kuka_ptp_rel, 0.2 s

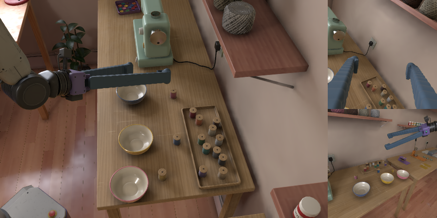R joints 60 30 140 128 57 -13, 613 -464 422, 88 -19 -44, -4 -94 34, 148. Torso joints 289. Camera 8 -950 1129, 54 37 -75, 57 -82 1

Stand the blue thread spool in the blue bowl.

PTP_REL {A1 0.13, A2 3.83, A3 -1.84, A4 0.16, A5 0.13, A6 0.50}
GRIP(107.7)
